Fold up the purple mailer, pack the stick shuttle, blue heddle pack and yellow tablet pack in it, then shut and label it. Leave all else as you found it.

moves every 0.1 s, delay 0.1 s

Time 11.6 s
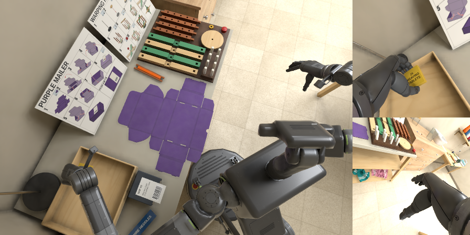C571 R643711367500600500453500588096t515488623i521606624m504606625r487607622l472604602e697642284 L406721259500600499597500475053t515488624i521421625m504421625r488421622l472426609e469681182

L549505483500503499500
L540520487
L499499501500500500500t501468493
hold
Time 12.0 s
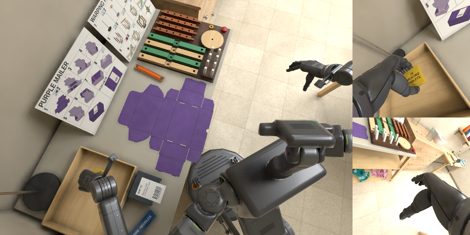C571 R643711367500600500453500588096t515488623i521606624m504606625r487607622l472604602e697642284 L418722256500600499596500473052t515488625i521421625m504421625r487421621l472426609e474679177

hold
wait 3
Lt501470494i499517497
L499500502 B500499501
L499500504t501471494i499516497m500509498 B500498502
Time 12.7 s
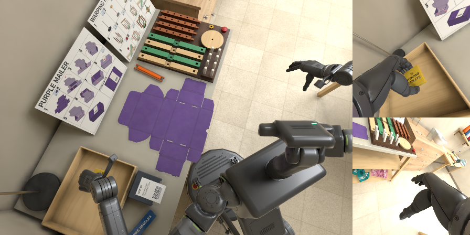C571 R643711367500600500453500588096t515488623i521606624m504606625r487607622l472604602e697642284 L418722256500600499596500473052t515488625i521421625m504421625r487421621l472426609e474678177

L498499505500501500500 B500498504
L498499507500502500500 B500497505
L497500508 B501496507
L497500508500501500500 B501496508
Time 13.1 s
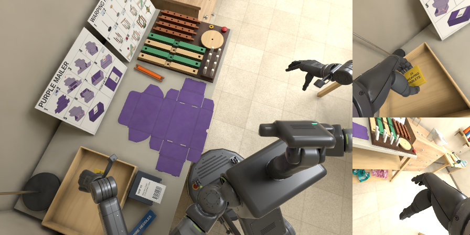C571 R642711368500600500452500587096t515488623i521606624m504606625r487607622l472604602e697642286 L418722256500600500596500472052t515488624i520421625m504421625r487421621l472426609e474679178

L497499509500502500500 B500496509
L496499510 B500495510
L496499510500502500500 B500494511
L496499512500503500500 B501494512
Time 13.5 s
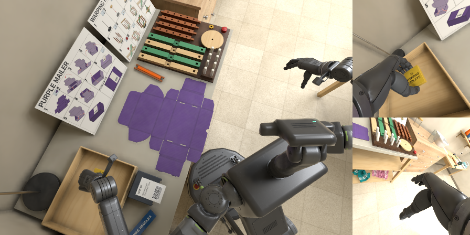C571 R640711371500600500449500586096t515488623i521606624m504606625r487607622l472604602e698642291 L418722256500600500596500473052t515488624i520421625m504421625r487421621l472426609e476680178

L495499514500503500500 B501493513
L494499515500503500500 B501492514
L494500516499503501500 B500492515
L494499516499503501500 B500492516
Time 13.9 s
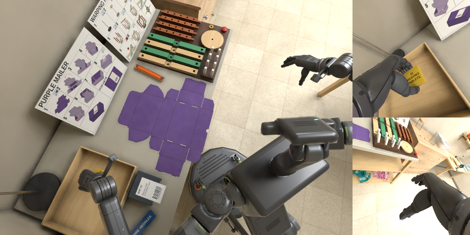C571 R638711375500600500446500584096t515488623i521606624m504606625r487607622l472604602e699642297 L418722256500600500596500472052t515488624i520421625m504421625r487421621l472426609e477681179

L494499516500503500500 B500491517
L493499517501504500500 B501490518
L493499519500504500500 B501490519
L493499519500504500500 B501490520
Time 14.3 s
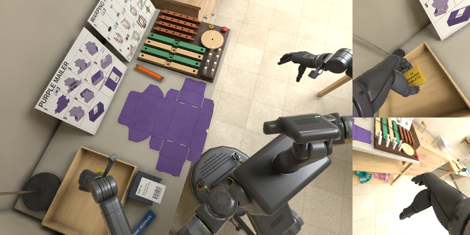C571 R635711379500600500441500581096t515488623i521606624m504606625r487607622l472604602e700642306 L418722256500600500596500472052t515488624i520421625m504421625r487421621l472426609e480684181

L492500520500504500500 B501490520
L492499520500504500500 B501489521
L492499521500504500500 B501489521
L492499521500504501500 B501488522
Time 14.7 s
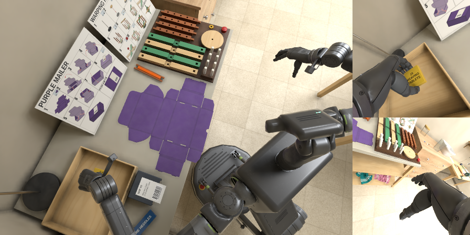C571 R630711385500600500436500577096t515488623i521606624m504606625r487607622l472604602e700642315 L418722256500600500596499472052t515488624i520421625m504421625r487421621l472426609e482686183

L491499522500505501500 B501488523
L491499522500505500500 B501488524
L491499523500505500500 B501488524
L491499523500505501500 B501487524
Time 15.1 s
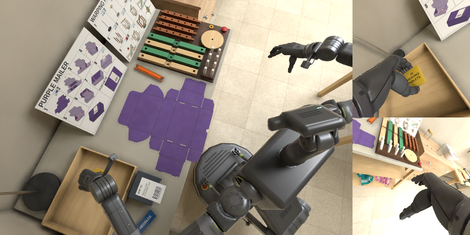C571 R625711390500600500431500572096t515488623i521606624m504606625r487607622l472604602e699642326 L418722256500600500596500472052t515488624i520421625m504421625r487421621l472426609e486689186

L491499523500505501500 B501487524
L491499523500505500500 B501487524
L491500523500505500500 B501487525
L490500523500505500500 B501487526
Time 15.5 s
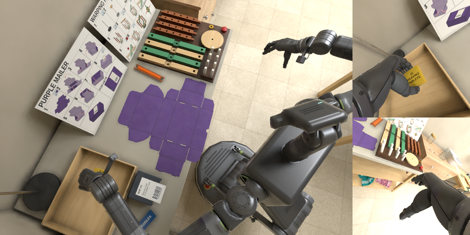C571 R619711396500600500426500567096t515488623i521606624m504606625r487607622l472604602e698642337 L418722257500600499596500472052t515488624i520421625m504421625r487421621l472426609e490692190

L490499523500504500500e488501520 B501487525
L490499524500504500500 B501487525
L491498524500505501500 B501487525
L491499523500505501500 B501487525
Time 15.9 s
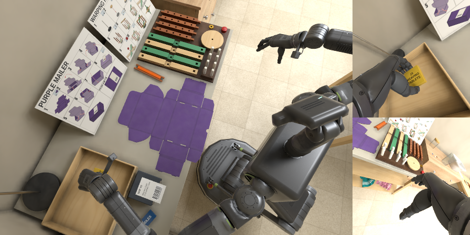C571 R613711401500600500421501561096t515488623i521606624m504606625r487607622l472604602e696642349 L418722257500600499596500472052t515488624i520421625m504421625r487421621l472426609e494693195

L491499523500505500500 B501487525
L491499523500505500500 B501487525
L491499523500505500500 B501487524
L492499522500505501500 B501488524
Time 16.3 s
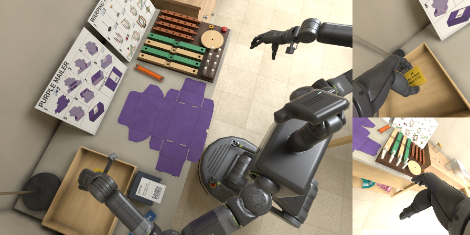C571 R606711406500600500417501555096t515488623i521606624m504606625r487607622l472604602e693642360 L418722256500600499596500472052t515488624i520421625m504421625r487421621l472426609e498694200

L492499522500505501500 B501488524
L491499521500505500500 B501488523
L492499521500504500500 B501488522
L493499520500504500500 B501488522
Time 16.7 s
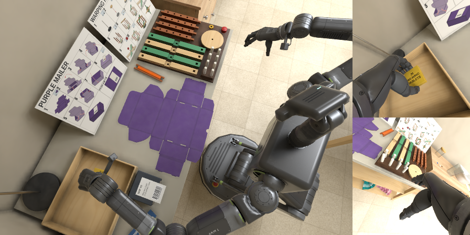C571 R599711410501600500413501549096t515488623i521606624m504606625r487607622l472604602e689642370 L418722257500600499596500472052t515488624i520421625m504421625r487421621l472426609e501694204

L492500519500504500500 B501488522
L492499519500504501500 B501489521
L493498518500504501500 B501490520
L493499517500504500500t500472494i501517497 B501490519
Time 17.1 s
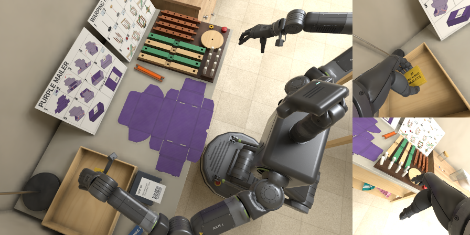C571 R593711413501600500410501543096t515488623i521606624m504606625r487607622l472604602e685642379 L418722257500600499596500472052t515488624i520421625m504421625r487421621l472426609e505694209

L493499517501504500500 B501491518
L494499516500504501500 B501491518
L494499515500503501500 B500491517
L495499514500503500500 B500491516
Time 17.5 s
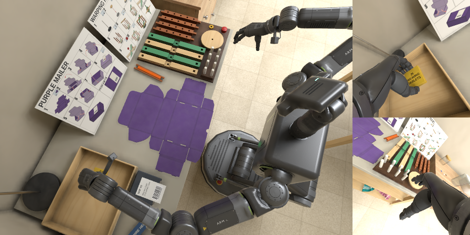C571 R587711416501600500408501538096t515488623i521606624m504606625r487607622l472604602e682642386 L417722257500600499596500472052t514488624i521421625m504421625r488421621l472426609e507694214

L496498513500503500500 B501492515
L495498512500503500500 B501493514
L495500511500502500500 B500494513
L496499510500502500500t502472495i500515498m499508499r500503500 B500494511
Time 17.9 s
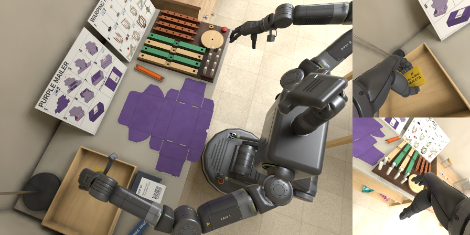C571 R583712418501600500406501534096t515488623i521606624m504606625r487607622l472604602e678643392 L418722257500600499596500472052t514488624i521421625m504421625r488421621l472426609e509693218

L497498508500502501500 B500494510
L497498509500502501500 B501495510
L497499507500502500500 B501496509
L497499506 B500496507
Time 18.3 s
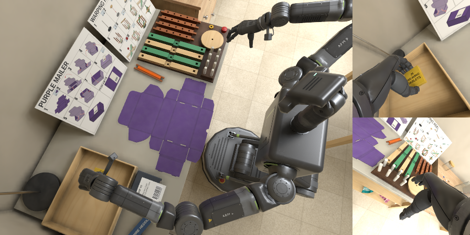C571 R580711419500600500405501531096t515488623i521606624m504606625r487607622l472604602e676642396 L418722257499600499596500472053t514488624i521421625m504421626r487421622l472426609e511692221

L498499505500501500500 B500497506
L500498503 B500498505
L500499502500501500500t502473495 B500498503
L500500501 B500499502
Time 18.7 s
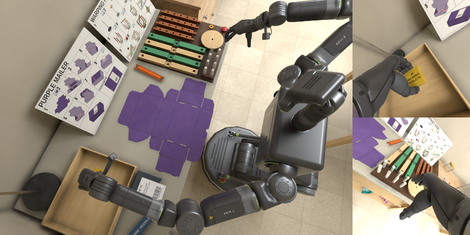C571 R578711419501600500405501530096t515488623i521606624m504606625r487607622l472604602e675643398 L418722256500600499596500472053t514488624i521421625m504421626r487421622l472426609e512692222

L500498501
hold
hold
hold
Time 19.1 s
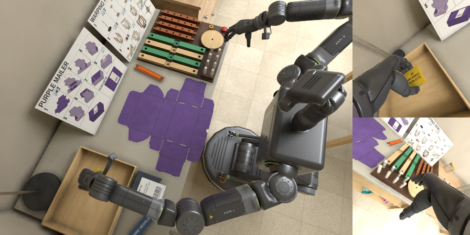C571 R577711419501600500404501530096t515488623i521606624m504606625r487607622l472604602e675643398 L417722257500600499596500472053t515488624i521421625m504421626r487421622l472426609e511692223

L514507494
L526517490
L526526489500500499500
L519532493
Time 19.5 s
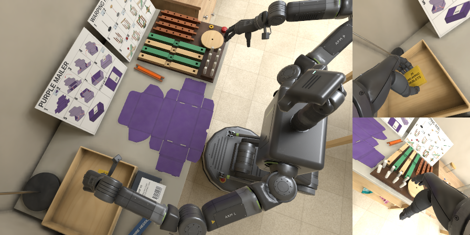C571 R577712419501600500404501530096t515488623i521606624m504606625r487607622l472604602e675643398 L424727254500600499596500472053t515488624i521421625m504421626r487421622l472426609e516697212

L512537496501501499500
L506536498501501499500
L502526499
L501514500
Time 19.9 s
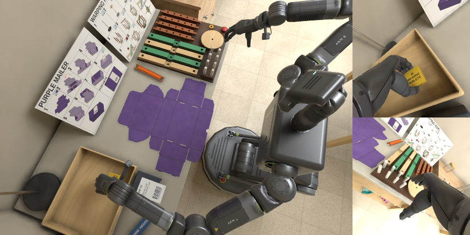C571 R577711419501600500404501530096t515488623i521606624m504606625r487607622l472604602e675643398 L428742253501600499596499471053t515488624i521421625m504421626r487421622l472426609e519704208

L501508500
L501507500t502479497i499512498m500506499r500502500
L501505500t500493500i500504500m500502500r500501500
Lt500501500i500499500m500499500r500499500l500499500
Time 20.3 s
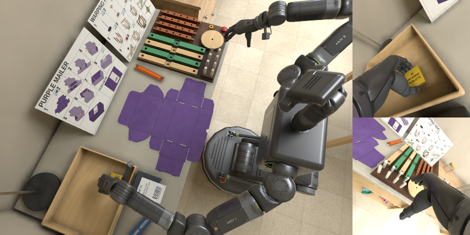C571 R578711419500600500404501530096t515488623i521606624m504606625r487607622l472604602e675643398 L428746253501600500596499471053t515489624i521421625m504421626r487421622l472426609e519706208

Lt500501500r500498500l500498500
Lt500501500i500498500m500498500r500497500l500497500
Lt500502500i500498500m500497500r500497500l500497500
Lt500505500i500494500m500494500r500495500l500493500
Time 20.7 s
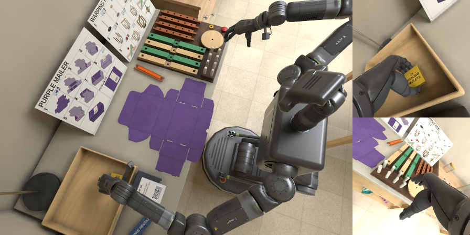C571 R578711419501600500404501530096t515488623i521606624m504606625r487607622l472604602e675643398 L429747253501600499596499471058t515491624i521418626m504418626r487418622l472424609e519706208

Lt500506500i500492500m500492500r500492500l500485499
Lt500504500i500494500
Lt500501500
L500495500
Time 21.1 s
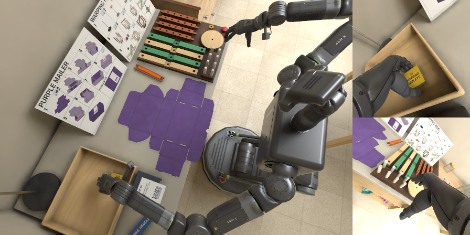C571 R578711419501600500404501530096t515488623i521606624m504606625r487607622l472604602e675643398 L429747253501600499596499471071t515496624i521411626m503411626r487411622l472409608e519706208

L500477500
L500458500e496480500
L502449501
L505449504
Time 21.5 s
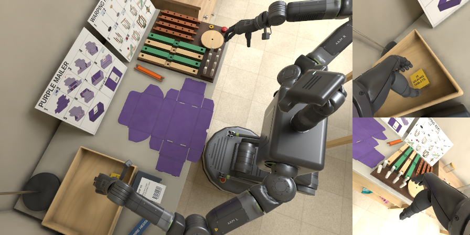C571 R577711419501600500404501530096t515488623i521606624m504606625r487607622l472604602e675642398 L428732253501600500596499471071t515496624i521411626m503411626r487410622l472409608e518699209

L515459513500504500500
L526470521501509501500
L534485526501513501500
L539495529501514501500
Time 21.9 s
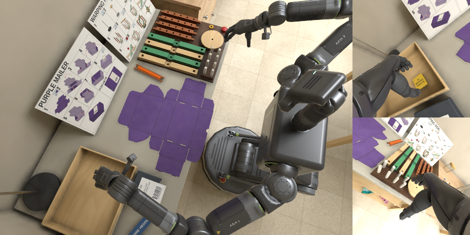C571 R578711419501600500404501530096t515488623i521606624m504606625r487607622l472604602e674642398 L438719261500600500592500461071t515496624i521411626m503411626r487410622l472409608e519696206

L541499531501515500500
L541500530501515500500e506502490
L542500529501514501500
L543500528502514501500
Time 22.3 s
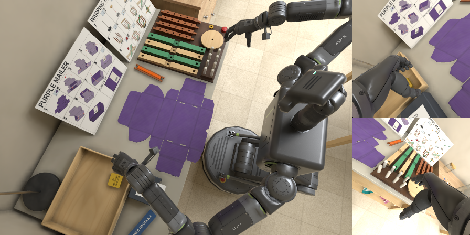C571 R578712419501600500404501530096t515488623i521606624m504606625r487607622l472604602e675643398 L456719274498600501581502442071t515496624i521411626m503411626r487410622l472409608e522698201

L543500527502514501500
L544501526501515500500
L544501526501515500500
L544501526502514501500
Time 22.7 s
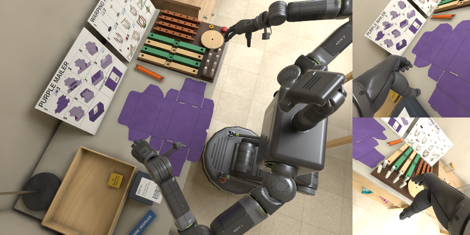C571 R578711419500600500404501530096t515488623i521606624m504606625r487607622l472604602e675643398 L474720286497600503567505426071t515496624i521411626m503411626r487410622l472409608e523700200

L544501526502514501500
L540500523501514501500
L524500514501509500500
L509500505
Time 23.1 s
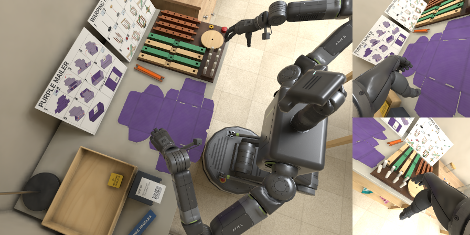C571 R578711419500600500404501530096t515488623i521606624m504606625r487607622l472604602e675643398 L490720296495600506552507415071t515496624i521411626m504411626r487410622l472409608e523701201

L500500499500500499500
hold
hold
R500500500 L500500500e501496499
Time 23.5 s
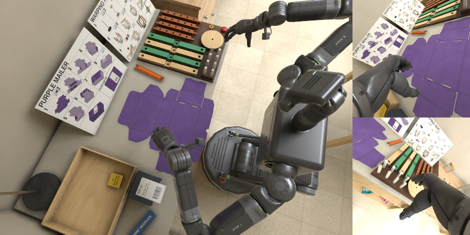C571 R578711419500600500404501530096t515488623i521606624m504606625r487607622l472604602e675643398 L490720295496600506552507415071t515496624i521411626m504411626r487410622l472409608e523701201

Le502494498
Re497490504 Le504493498
R500500499e496486506 L500501499e505493499
R500500499e495483507 Le506491499
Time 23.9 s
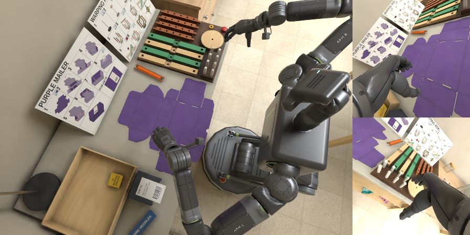C571 R578711419500600500404500530096t515488623i521606624m504606625r487607622l472604602e674639399 L490720296496600506552507415071t515496624i521411626m504411626r487410622l472409608e524699200

Re494482508 Le506490498
Re493480509 Le507489499
Re492478510 Le508487499
Re491478511 Le508486499
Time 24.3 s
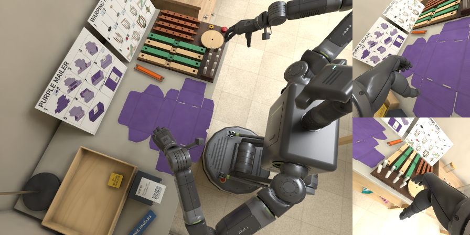C571 R578712419500600500404501530096t515488623i521606624m504606625r487607622l472604602e671630403 L490720295496600506552507415071t515496624i521411626m504411626r487410622l472409608e527694200

Re491480512 Le508485499
Re492484514 Le507485499
Re495489515 Le507485500
Re498494516 Le507486500
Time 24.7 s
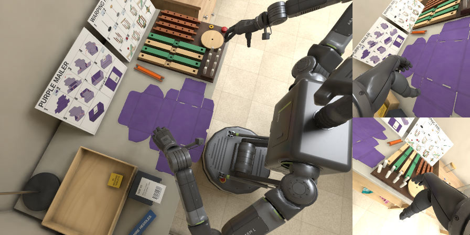C571 R578712419500600500404501530096t515488623i521606624m504606625r487607622l472604602e668623409 L490720295496600506552507415071t515496624i521411626m504411626r487410622l472409608e531687199

Re500498516 L500499500e506486500
R500499499e501500514 Le506486500
R500499499e501501512 Le505487500
Re501501511 Le504488500
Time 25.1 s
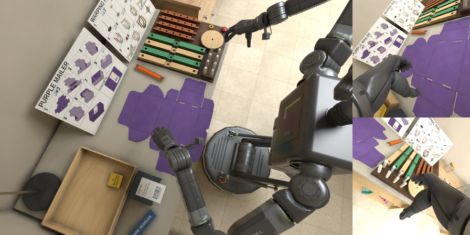C571 R578712419500600500404500530096t515488623i521606624m504606625r487607622l472604602e668623415 L491720296496600506552507415071t515496624i521411626m504411626r487410622l472409608e533681200

Re500500509 Le504491501
Re500499506 Le503492501
Re500499504 L500499499e502494500
R499498499e500499503 Le501495500
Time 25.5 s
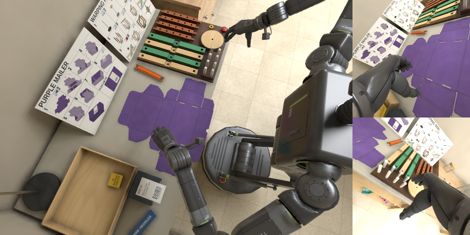C571 R578712419500600500405500530096t515488623i521606624m504606625r487607622l472604602e668623418 L491720296496600506552507415071t515496624i521411626m504411626r487410622l472409608e534678200

Re500499502 L499498499
hold
hold
hold
hold
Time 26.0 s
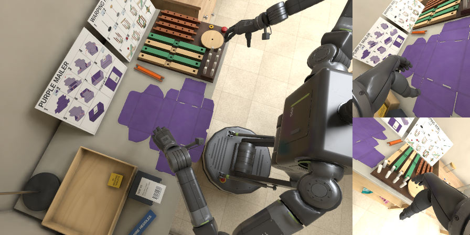C571 R578712419500600500405500530096t515488623i521606624m504606625r487607622l472604602e668623418 L490720296496600506552507415071t515496624i521411626m504411626r487410622l472409608e535677200

Li500499500m500501499
Lt500503500i499495500m500511497r500505499l501501500
Lt500509500i496490500m501532483r500524492l502516503
Lt500513499i495487499m502539465r502545471l506542493
Lt500512499i495489498m502531455r503541456l507551468
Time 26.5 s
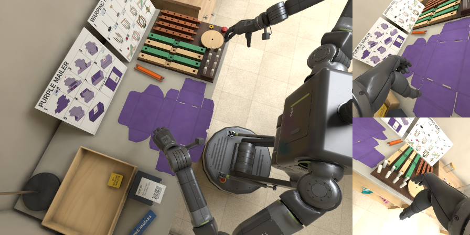C571 R578712419500600500405500530096t515488623i521606624m504606625r487607622l472604602e668623418 L490720296496600506552507415069t515505624i518400625m504443607r487438611l475429611e535677200

Lr502522457l504531453
Li499498499r501506478l501509463
Lt500501500m500500496r500501493l499497484
Lr500500498l501500496
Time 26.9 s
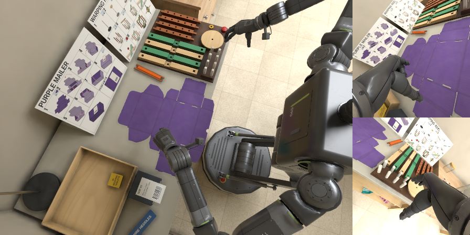C571 R578711419500600500405500530096t515488623i521606624m504606625r487607622l472604602e668623418 L490720296496600506552507415071t515512623i515396624m506457575r490461571l478461563e535677200

Lr500499496l501500496
Ri499500500m500495500r500499500 Lr500500498l500500498
Ri497500500m500471496r500482501l500495503 Lr500500498l500500498
Ri495500500m501447477r501452490l503467506
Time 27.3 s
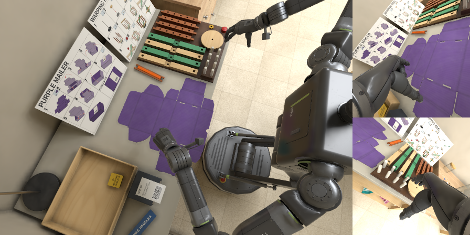C571 R578711419500600500405500530096t515488623i520606624m504596625r487601622l472603603e668623418 L490720296496600506552507415071t515512623i515397625m506456575r490460568l479461560e535677200

Rm502448460r502438461l507440489
Ri497500500m502470456r502457450l507444460 Lr500499499
Rl502472455
Rm500499489r501498481
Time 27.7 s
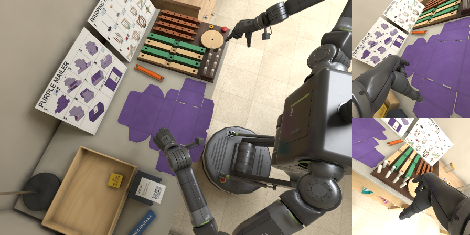C571 R578711419500600500405500530072t515488623i515605624m506544578r490540575l479538571e668623418 L490720296496600506552507415071t515512623i515397625m506456575r490460566l479461560e535677200

Rm500499497l500502491
R498499498t500502501i500494502r500500495l501500496 L500500500t500498501i500502501
R485501490500497502500t500507501i500488501 L500501506500504500500t500496501i500503501
R469502481501495505500t500512501i500486500 L501502513499508500500t500495501
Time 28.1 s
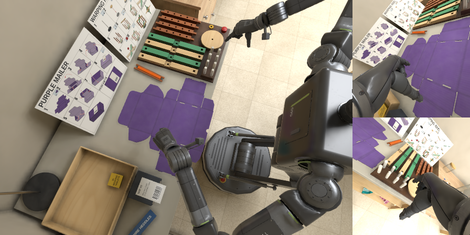C571 R575712417499600500404499528066t515490624i515598626m506543575r490540566l479539561e667625420 L491720296496600506550507414068t515511623i515399625m506456575r490460566l479461560e534677201

R460504474501494507500t500514501i500489496 L501503517499509499500t500493502i500506502m500500499
R459505471501493508500i500490488 L501505517499509499500t500498501i500500499
R461507467501493507500i501488484 L502507517499509500500t500495501i500503501
R463507464502494507500t500501497i501491487 L504508516499509500500t500502499i500497499
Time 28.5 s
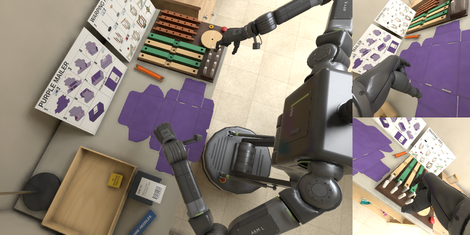C571 R558714406489599501402489519043t515504625i516581614m506543575r490540566l479539560e657644428 L491722304498600504538505408061t515505625i515402626m506456574r490460566l479461560e531678207

R465507461502494508500t500505493i500497494 L504510516499509500500
R468507460501494508500t501510485i500499498 L504511516499509499500
R471507458501494507500t500510484 L505512516499510499500
R473508457501493507500t500507493i500497499 L505514516499510500500
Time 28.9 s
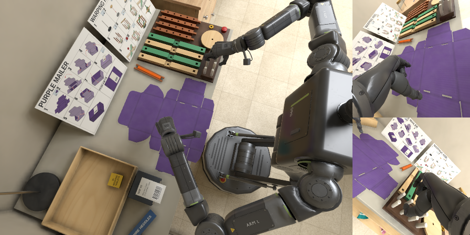C571 R543718389478598501403478510030t516514611i516577607m506543575r490540566l479539560e643667430 L493727311499600503525503403062t515507624i515404627m506456574r490460566l479461560e528681215

R476508456501493507500t499506504i501492498m500500498r500501498l500500498 L505516515499509500500
R480509456501494507500t500500499i500501500m500501500r500501500l500500499e469540488 L506517515499509500500
R485513459501494507500t500501497i500499500m500500499 L507518515499509500500
R490517462500494506500t500499494i499505501m500500501r500500501 L506518515499509500500
